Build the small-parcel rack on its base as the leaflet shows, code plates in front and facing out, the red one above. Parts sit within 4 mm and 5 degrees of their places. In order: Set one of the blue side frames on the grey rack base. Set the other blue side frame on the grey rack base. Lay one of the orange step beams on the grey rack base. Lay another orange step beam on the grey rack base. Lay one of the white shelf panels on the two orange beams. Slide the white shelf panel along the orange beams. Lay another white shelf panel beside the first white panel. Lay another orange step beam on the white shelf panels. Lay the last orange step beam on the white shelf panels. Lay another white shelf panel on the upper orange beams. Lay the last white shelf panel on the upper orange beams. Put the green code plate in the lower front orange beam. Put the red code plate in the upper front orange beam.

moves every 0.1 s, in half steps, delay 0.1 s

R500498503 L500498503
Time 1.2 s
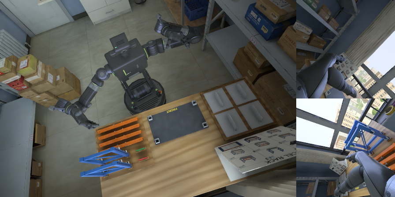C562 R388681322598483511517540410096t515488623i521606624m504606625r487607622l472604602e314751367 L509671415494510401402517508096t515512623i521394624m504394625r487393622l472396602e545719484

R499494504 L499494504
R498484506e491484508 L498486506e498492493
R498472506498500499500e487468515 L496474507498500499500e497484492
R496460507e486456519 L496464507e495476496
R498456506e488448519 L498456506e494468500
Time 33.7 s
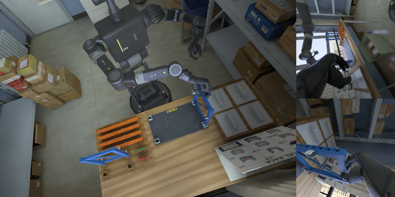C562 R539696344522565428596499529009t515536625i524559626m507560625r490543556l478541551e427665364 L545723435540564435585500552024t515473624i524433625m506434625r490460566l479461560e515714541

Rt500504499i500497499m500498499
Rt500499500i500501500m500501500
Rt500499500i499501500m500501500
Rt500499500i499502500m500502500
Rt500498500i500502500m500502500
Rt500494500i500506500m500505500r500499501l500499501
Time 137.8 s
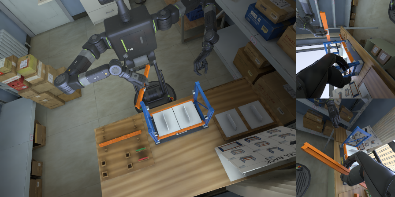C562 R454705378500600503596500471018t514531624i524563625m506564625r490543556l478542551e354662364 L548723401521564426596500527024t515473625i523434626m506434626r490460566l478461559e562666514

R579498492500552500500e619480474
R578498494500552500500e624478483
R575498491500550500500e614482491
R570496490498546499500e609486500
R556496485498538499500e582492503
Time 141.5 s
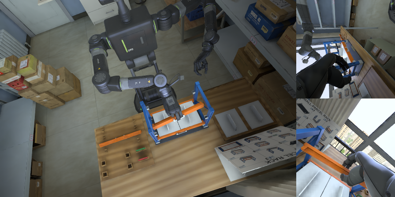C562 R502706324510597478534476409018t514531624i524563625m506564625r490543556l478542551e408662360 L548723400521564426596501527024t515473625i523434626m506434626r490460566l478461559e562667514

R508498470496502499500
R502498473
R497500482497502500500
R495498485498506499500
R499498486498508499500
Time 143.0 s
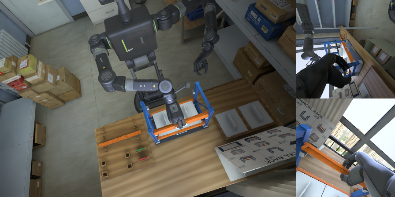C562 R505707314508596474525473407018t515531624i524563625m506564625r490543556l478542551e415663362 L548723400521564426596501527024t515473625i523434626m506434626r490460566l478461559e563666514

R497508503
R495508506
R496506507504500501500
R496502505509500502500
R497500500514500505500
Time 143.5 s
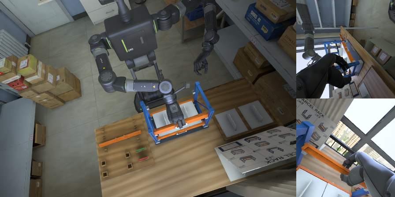C562 R505709315507597476526475407018t515531624i524563625m506564625r490543556l478542551e415664362 L548723400521564426596501527024t515473625i523434626m506434626r490460566l478461559e563666514

R498498496517500505500
R500496494519500506500
R501496493520500507500
R501496493519500506500
R500496494514500505500
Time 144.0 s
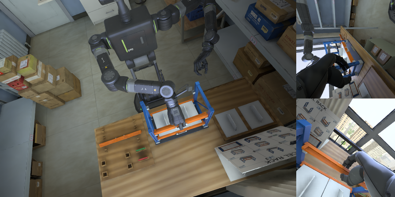C562 R505709314502600492527492404018t515531624i524563625m506564625r490543556l478542551e419664364 L548723400521564426596501527024t515473625i523434626m506434626r490460566l478461559e563666514

R498498496509500502500
hold
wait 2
R497496500
hold
R496494499
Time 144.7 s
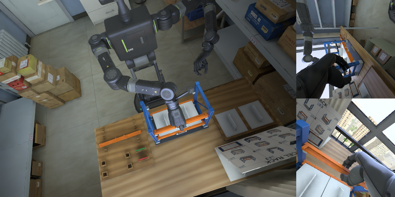C562 R505710313501600498527498404018t515531624i524563625m506564625r490543556l478542551e423664366 L548723400521564426596501527024t515473625i523434626m506434626r490460566l478461559e563666514

hold
hold
hold
R497502500
R497508500
R497512500
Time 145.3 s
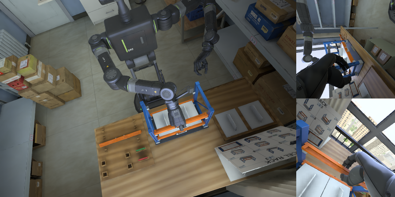C562 R505709313501600498527498404018t515531624i524563625m506564625r490543556l478542551e422664365 L548723400521564426596501527024t515473625i523434626m506434626r490460566l478461559e563666514

R498512499
hold
hold
hold
R497500500t500508498i499495499m500498500
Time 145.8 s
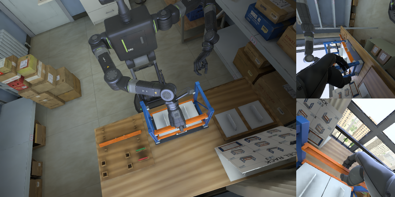C562 R505712313501600498527498404018t515530624i524563626m506564625r490543556l478542551e422665365 L548723401521564426596501527024t515473625i523434626m506434626r490460566l478461559e563666514

Rt500503500i500498500m500499500
Rt500499500i500501500m500501500
Rt500499500
Rt500498500i500502500m500502500
Rt500498500i500503500m500503500
R497498500t500495500i500505500m500505500r500499501l500499501
Rt500496500r501497503
Rr500498506l501498505
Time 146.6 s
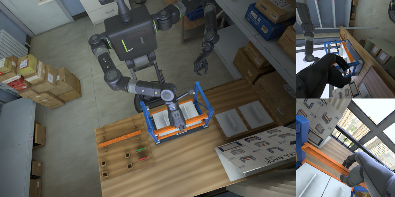C562 R505712313501600498527498404026t514526625i524567626m506568626r490542556l478542551e422665365 L548723400521564426596501527024t515473625i523434626m506434626r490460566l478461559e563666514

Rr500499504l501499504
Rr500500503l501499506
Rr500501504
R497496500l501499503
R497492500r500500502
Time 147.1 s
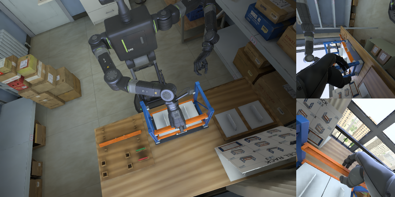C562 R505712313501600498527498404031t514524625i524569626m507570626r490540563l479539558e422665365 L548723400521564426596501527024t515473625i523434626m506434626r490460566l478461559e563666514

R497484500r500500502l500500501
R493474502
R486462501r500500501
R470448498
R452436497501500498500
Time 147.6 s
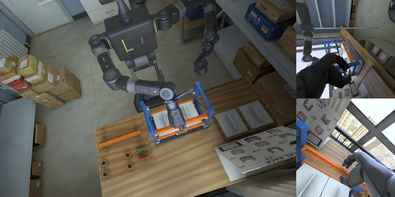C562 R504707313501600498527497404031t514524625i524569626m507570626r490540566l479539560e421663365 L548723400521564426596501527024t515473625i523434626m506434626r490460566l478461559e563666514

R429426496501500496500
R409424495e410464475
R393426491503500497500e399464478
R385432492504498495500e393472483
R378446491504498495500e387482489
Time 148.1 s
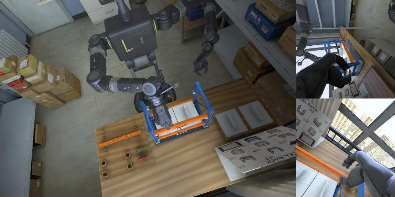C562 R486690312503600498527497404031t514524625i524569626m507570626r490540566l479539560e402655359 L548723400521564426596501527024t515473625i523434626m506434626r490460566l478461559e563666514

R370458490e379490498
R365476490503500497500e378500505
R363490489504500495500
R366506489504500495500
R375520491503500497500
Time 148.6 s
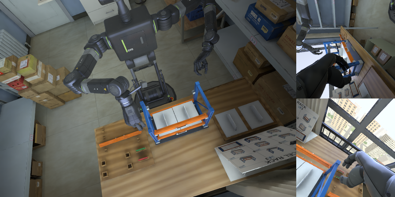C562 R454681310507600500527498404031t514524625i524569626m507570626r490540566l479539560e371654359 L548723400521564426596501527024t515473625i523434626m506434626r490460566l478461559e562667514

R388542492503500497500
R402562491504498495500
R416590493504498495500e420544536
R429608493503500497500e436544534
R436618494503500497500e443546535
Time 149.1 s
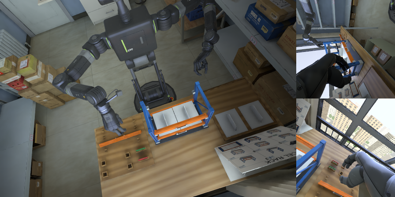C562 R427694308511599502528499404031t514524625i524569626m507570626r490540566l479539560e346664367 L548723401521564426596501527024t515473625i523434626m506434626r490460566l478461559e562667514

R439622494501500496500e451550534
R439624494501500496500e456548535
R439622494501500496500e463542534
R441618494501500496500e468532530
R446612495501500496500e479534524
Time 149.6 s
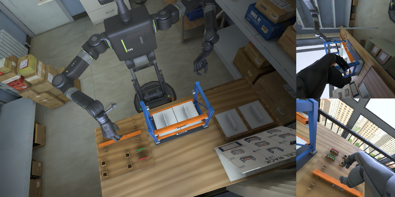C562 R411725307514599503528499404031t514524625i524569626m507570626r490540566l479539560e334675376 L548723401521564426596500527024t515473625i523434626m506434626r490460566l478461559e562666514

R457596497e488532516
R469574496501500498500e492522512
R483548498501500498500
R490528499
R497512500
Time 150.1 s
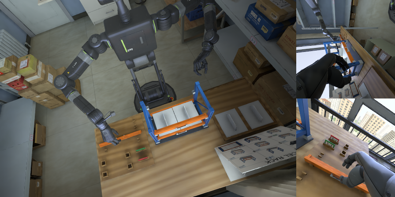C562 R402747306517599505528500404031t514524625i524569626m507570626r490540566l479539560e331682380 L548723401521564426596500527024t515473625i523434626m506434626r490460566l478461559e562667514

hold
hold
hold
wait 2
R501500498
R503500497
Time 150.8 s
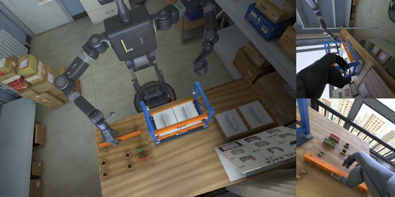C562 R401749306517598505528500404031t514524625i524569626m507570626r490540566l479539560e331682380 L548723401521564426596500527024t515473625i523434626m506434626r490460566l478461559e562667514

hold
hold
hold
R500510500
R500522500
R501534498
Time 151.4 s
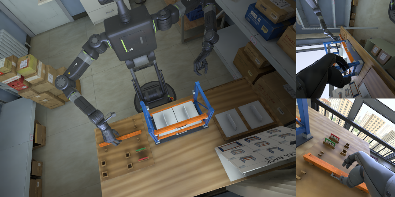C562 R402750306517598505528500404031t514524625i524569626m507570626r490540566l479539560e331683380 L548723401521564426596500527024t515473625i523434626m506434626r490460566l478461559e562667514

R500536497
R501530498
R500522500
hold
hold
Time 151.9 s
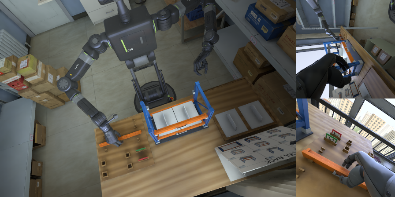C562 R402757306517598505528500404031t514524625i524569626m507570626r490540566l479539560e333686379 L548723401521564426596500527024t515473625i523434626m506434626r490460566l478461559e562667514

hold
Rt501504500i500496500m500497500
R500500500t501506500i500494500m500494500
Ri500494500
Rt500505500i500494500m500494500
Rt500500499i500493500m500494500
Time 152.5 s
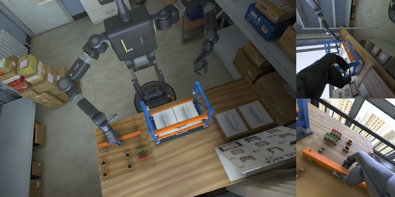C562 R402758306517599505528500404021t515528625i524564626m506564626r490540566l479539560e333686379 L548723401521564426596500527024t515473625i523434626m506434626r490460566l478461559e562667514

Ri500499500m500497500
Rt500506499i499497499m500499499
Rt501512498i499496498m500498498r500500497l500500498
Rt501515497i499494498m499496498l501500497
R498496499m499495498r500500497
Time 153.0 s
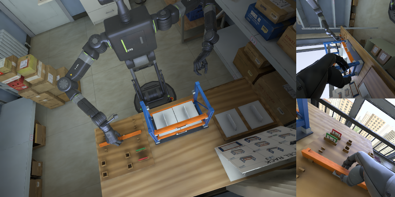C562 R402758306517598505528500404018t515529625i524562626m507562625r490540564l478539558e333686379 L548723401521564426596500527024t515473625i523434626m506434626r490460566l478461559e562667514

R498490499t501512497i499493498r500500497l501501497
R498478499r500500497
R500464500r500500497l500500498
R502452510r500500497l500500498
R504442522
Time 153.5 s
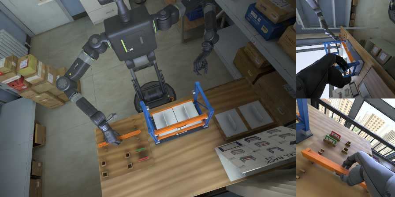C562 R402753306517599505528500404018t515530625i524562626m506562625r490540560l479540554e332685380 L548723400521564426596500527024t515473625i523434626m506434626r490460566l478461559e562667514

R507440543498502499500r500501498l500501498
R510440562497502497500
R514444584496502499500e463474534
R518446598496502499500r500501499l500501499e464474535
R520448605496502499500
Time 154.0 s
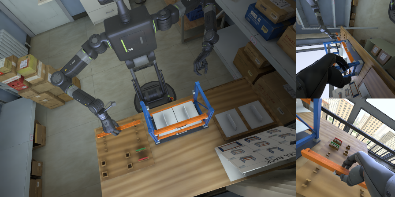C562 R405738321518598501527497404018t515530625i524562626m506562625r490541557l478541552e325680386 L548723401521564426596500527024t515473625i523434626m506434626r490460566l478461559e562667514

R520448605496502499500
R528454602496502499500r499501499
R541460592497502497500
R560472577497502497500
R578482560496502499500
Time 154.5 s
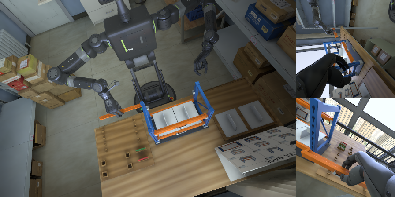C562 R412727346519598496524491403018t515530625i524562626m506562625r490542556l478542551e320676392 L548723401521564426596500527024t515473625i523434626m506434626r490460566l478461559e563666514

R598490546496500499500e583532418
R610494538496500499500e610536408
R614498534496502499500e630540412
R614498534496502499500e638538424
R611496534496502499500e643532440
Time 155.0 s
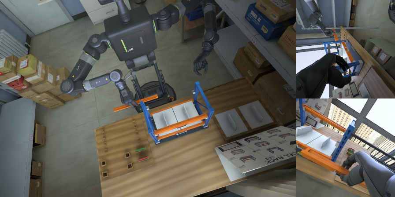C562 R439725357520598491522487403018t515530625i524562626m506562625r490542556l478542551e341685372 L548723401521564426596500527024t515473625i523434626m506434626r490460566l478461559e562667514

R611492534496502499500e650526453
R608482528494502500500e642518465
R605468523493502499500e637502477
R599450518494502498500e628484485
R593440512494502498500e619470492
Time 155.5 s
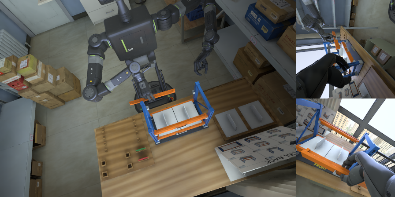C562 R467721364520597486520482404018t515529625i524562626m506562625r490542556l478542551e378690361 L548723401521564426596501527024t515473625i523434626m506434626r490460566l478461559e562666514

R588436506494502498500e606448495
R581438502e589420496
R565448493496502499500e564418497
R546460490e546442503
R526476486
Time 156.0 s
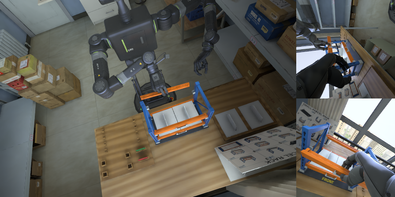C562 R488707364521596482518478404018t515529625i524562626m506562625r490542556l478542551e402676359 L548723401521564426596501527024t515473625i523434626m506434626r490460566l478461559e563666514

R511490488
R502494491
hold
R498498499
hold
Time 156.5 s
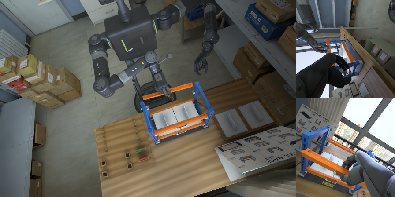C562 R490705362521596482518478404018t515529625i524562626m506562625r490542556l478542551e405673359 L548723401521564426596501527024t515473625i523434626m506434626r490460566l478461559e563666514

hold
hold
Rt503512497i498492498m500495498
R494498500
hold
R496496499
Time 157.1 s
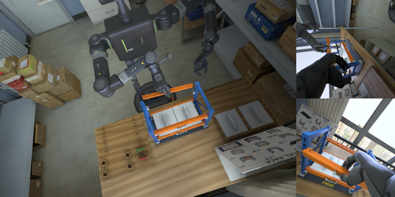C562 R490705362521596482518478404018t515529625i523562626m506562625r490542556l478542551e405673359 L548723401521564426596501527024t515473625i523434626m506434626r490460566l478461559e563666514

hold
hold
hold
R501498490498498499500
R504498480497498497500t501512496i499492497
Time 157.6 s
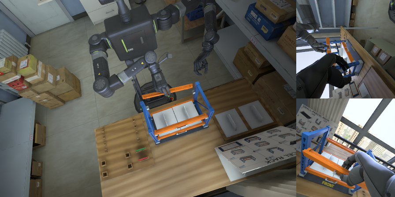C562 R490705362521596482519478404018t516529625i523562626m506562625r490542556l478542551e404673359 L548723401521564426596501527024t515473625i523434626m506434626r490460566l478461559e563666514

R505500470497496497500
R508500470497496497500
R508498475497496497500
R510498482498496499500
R509498487500494500500
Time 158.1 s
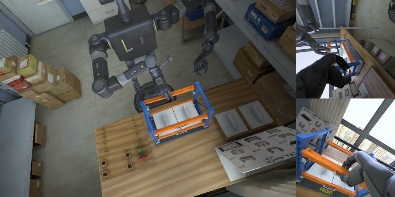C562 R493705355524595480521475406018t515529624i523561626m506562625r490542556l478542551e402673359 L548723400521564426596501527024t515473625i523434626m506434626r490460566l478461559e563666514

R505498486500492500500
R502498483500490497500
R500500484500488497500
R499500489
R497500495e496492499
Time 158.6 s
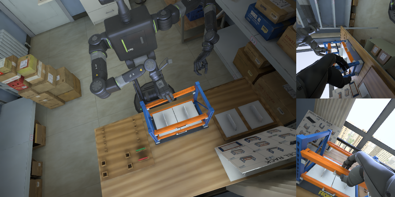C562 R494705352526595482529474408018t514529624i523561626m506562625r490542556l478542551e399674358 L548723401521564426596501527024t515473625i523434626m506434626r490460566l478461559e563666514

Re498490499
hold
hold
hold
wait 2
R497502500500504503500
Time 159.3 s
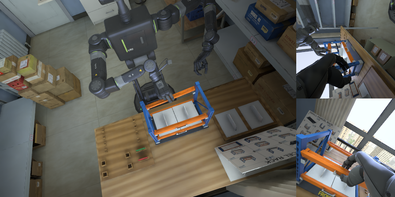C562 R494705351526595482529474408018t515529624i523561626m506562625r490542556l478542551e398673358 L548723401521564426596501527024t515473625i523434626m506434626r490460566l478461559e563666514

R497506500502506504500
R497510503500506503500
R496512502
R496508505502500501500
R495504506506500502500
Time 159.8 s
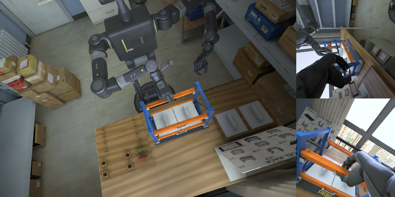C562 R494708352523595481526475407018t515529624i524561626m506562625r490542556l478542551e400673358 L548723401521564426596501527024t515473625i523434626m506434626r490460566l478461559e563666514

R496502502513500503500
R498502496519500506500
R499500492522500506500
R499500492522500506500
R499500492519500506500
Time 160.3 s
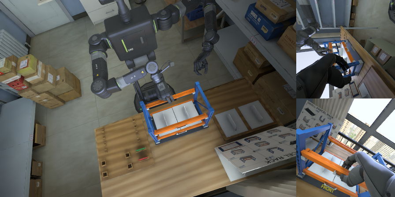C562 R494709352520598493527487405018t515529624i524561626m506562625r490542556l478542551e400674358 L548723401521564426596501527024t515473625i523434626m506434626r490460566l478461559e563666514

R499500492516500506500
R498500496510500504500
R498498499
hold
hold
